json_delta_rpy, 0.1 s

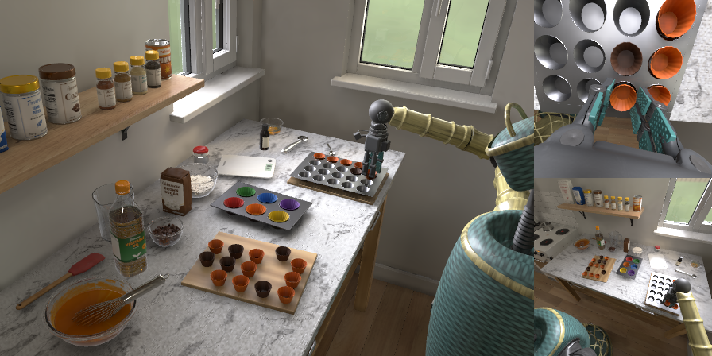R 621 -501 61, 1 0 -100, -2 -100 0, 39. Base. Camera 18 1096 913, 49 -73 -48, -82 -57 4

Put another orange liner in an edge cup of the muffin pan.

{"arm": {"position": {"x": -0.7, "y": 0.1, "z": 0.0}, "grip": 0.47}}
